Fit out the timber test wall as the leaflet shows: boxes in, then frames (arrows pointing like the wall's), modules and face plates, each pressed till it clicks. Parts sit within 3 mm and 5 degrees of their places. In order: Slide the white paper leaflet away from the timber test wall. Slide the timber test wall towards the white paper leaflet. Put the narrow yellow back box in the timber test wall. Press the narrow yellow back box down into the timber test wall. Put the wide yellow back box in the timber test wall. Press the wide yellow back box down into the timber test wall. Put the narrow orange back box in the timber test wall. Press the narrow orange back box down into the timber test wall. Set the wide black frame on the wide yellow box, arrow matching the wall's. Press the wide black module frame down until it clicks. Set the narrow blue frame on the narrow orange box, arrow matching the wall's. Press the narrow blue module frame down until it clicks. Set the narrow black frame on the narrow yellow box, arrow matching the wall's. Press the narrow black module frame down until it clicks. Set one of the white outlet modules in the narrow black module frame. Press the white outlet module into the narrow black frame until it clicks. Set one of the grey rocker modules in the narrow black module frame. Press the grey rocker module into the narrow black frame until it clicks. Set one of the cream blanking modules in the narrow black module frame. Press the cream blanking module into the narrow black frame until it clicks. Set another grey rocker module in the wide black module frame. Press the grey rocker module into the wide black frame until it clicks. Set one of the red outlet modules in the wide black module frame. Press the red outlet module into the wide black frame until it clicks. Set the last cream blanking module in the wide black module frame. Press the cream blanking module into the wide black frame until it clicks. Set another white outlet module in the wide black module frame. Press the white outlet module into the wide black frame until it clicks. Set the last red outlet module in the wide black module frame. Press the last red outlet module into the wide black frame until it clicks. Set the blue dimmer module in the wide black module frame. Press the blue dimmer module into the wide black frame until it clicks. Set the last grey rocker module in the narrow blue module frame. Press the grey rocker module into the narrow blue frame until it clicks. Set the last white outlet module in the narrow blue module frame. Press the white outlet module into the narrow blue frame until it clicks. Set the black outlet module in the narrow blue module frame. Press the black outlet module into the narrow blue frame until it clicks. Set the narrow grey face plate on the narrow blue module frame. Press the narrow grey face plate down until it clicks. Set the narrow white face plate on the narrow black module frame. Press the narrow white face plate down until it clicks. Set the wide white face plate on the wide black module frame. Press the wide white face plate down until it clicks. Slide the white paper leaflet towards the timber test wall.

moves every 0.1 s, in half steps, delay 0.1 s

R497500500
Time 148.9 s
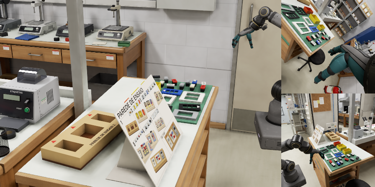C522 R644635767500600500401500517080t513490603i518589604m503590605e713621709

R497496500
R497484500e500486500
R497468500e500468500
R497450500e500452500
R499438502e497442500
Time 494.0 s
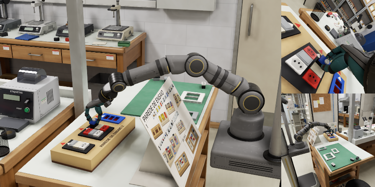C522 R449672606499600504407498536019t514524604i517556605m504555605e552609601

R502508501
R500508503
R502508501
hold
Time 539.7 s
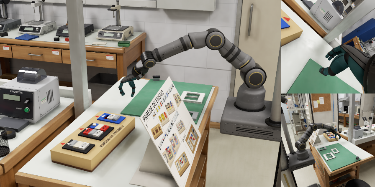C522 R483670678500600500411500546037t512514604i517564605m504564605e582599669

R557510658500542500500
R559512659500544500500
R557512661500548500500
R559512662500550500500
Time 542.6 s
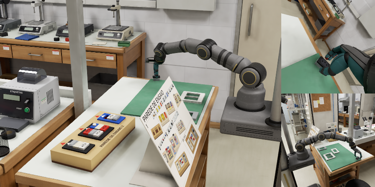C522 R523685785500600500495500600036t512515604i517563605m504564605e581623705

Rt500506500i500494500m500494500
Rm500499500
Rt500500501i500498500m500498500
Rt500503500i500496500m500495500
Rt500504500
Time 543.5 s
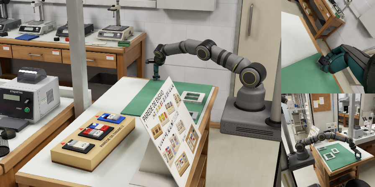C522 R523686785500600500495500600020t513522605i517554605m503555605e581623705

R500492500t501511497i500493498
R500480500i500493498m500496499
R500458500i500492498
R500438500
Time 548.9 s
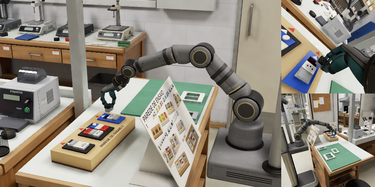C522 R461667633500600504410499545019t513522604i518553605m504554605e557599598

R491522482
R497518495
hold
hold
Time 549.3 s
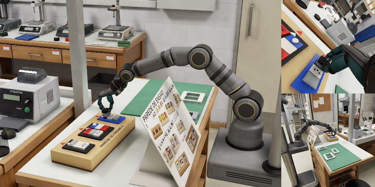C522 R460670630500600503410499543019t513522604i518553605m504554605e556600598

R502500501
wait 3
R502498501504500501500
R503496500507498501500
hold
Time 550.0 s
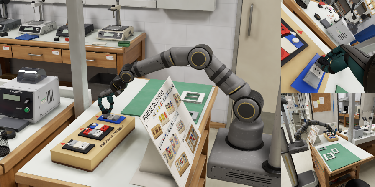C522 R460671631500600504410498543019t513522604i518553605m504554605e556600598

R501498498504500501500
R500502500
R500506500
R502508501
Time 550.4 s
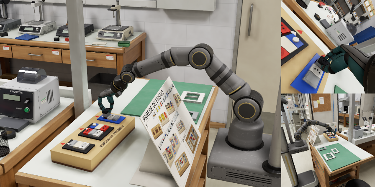C522 R460670630499600507409496542019t513522604i518553605m504554605e556599597

R502508501
R502508501
R500508500
R500508500
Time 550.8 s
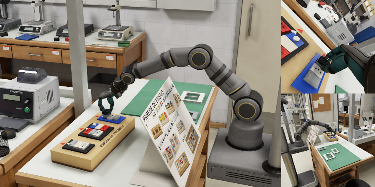C522 R460672630499600507410496542019t513522604i518553605m504554605e556599597

R500508500
hold
hold
hold
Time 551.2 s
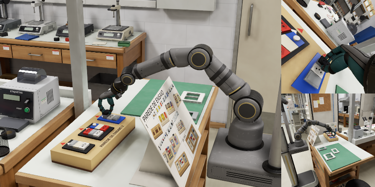C522 R460672630499600507410496543018t512523604i518553605m504554605e556600597

R502502501
R502498501
R500498503
hold
hold
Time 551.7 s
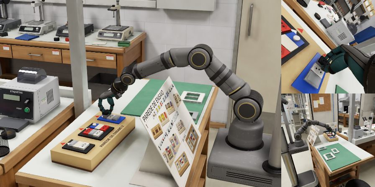C522 R460672630499600507410496542019t513523604i518553605m504554605e556600597

R500502503
R500504503
R502506501
hold
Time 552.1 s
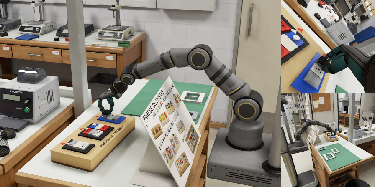C522 R460673631499600507410496542019t513523604i518553605m504554605e556600597

R500504500
R500502500
hold
hold
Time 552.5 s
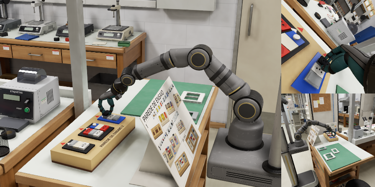C522 R460673631499600507410496543019t513523604i518553605m504554605e556600597

hold
hold
Rt501505499i499496499m500498499
R502498501t500499500i500499500m500499500
Ri500501500m500501500
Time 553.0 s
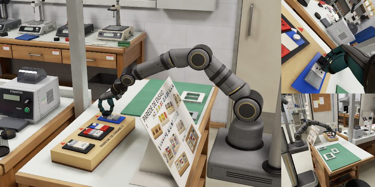C522 R460673631499600507410496542019t513522604i518554605m504554605e556600597

Rt500499500i500502500m500502500
R500498500t500498500i500503500m500503500
Rt500497500i500503500m500503500
Rt500497500i500504500m500504500
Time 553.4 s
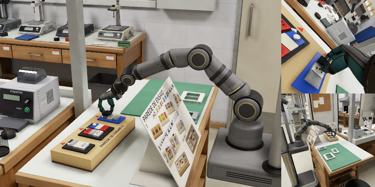C522 R460673631499600507410496542023t513520604i518556606m503556605e556600597

Rt500499500i500504500
hold
Rm500501500
R502494501
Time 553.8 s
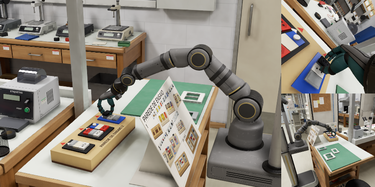C522 R460673631499600507410496542029t512518604i518561606m503560605e556600597

R502486501
R502480501
R500480500
R502486501t500505500i500494500m500494500
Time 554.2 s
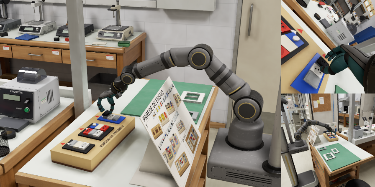C522 R460671631499600507410496542030t512518604i518561606m503561605e556599597

R500492503498500499500t500511500i500488500m500488500
R500494503496498499500t500511500i500488500m500488500
Rt501505499i499496499m500498499
R502498501496498499500t502519493i499487495m500494497
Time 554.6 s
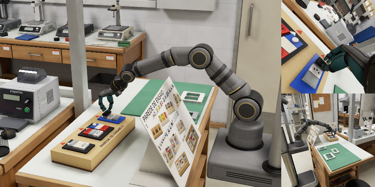C522 R460669631499600505409497542008t513528604i518550606m503550605e557599598

R502500501494498498500t500502500i500498500m500498500
R502500501t501507498i500494498m500496499
R500500503493500499500t501510496i499491496m500495498
R500500500494500501500t500497501i500501500m500500501
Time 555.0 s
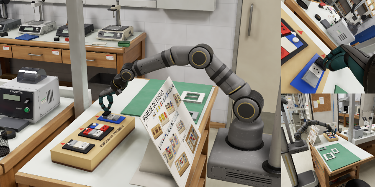C522 R460670631500600503409499541000t513536602i517544604m503546604e557600599

R502500501496500499500t500501500i500498500m500500501
R502502501t500495503i501503502m500503502
R502508501498500499500t500501500i500499500m500499500
R500516500t500497502i500503501m500502501
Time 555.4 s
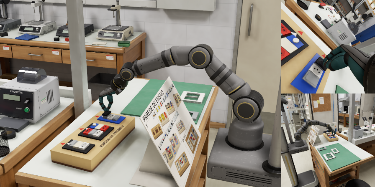C522 R460670631501600501409500541000t513534604i518546605m503547605e557600600

R500524500m500501500
R500528500t500497501
R502532501
R500532503t500498500
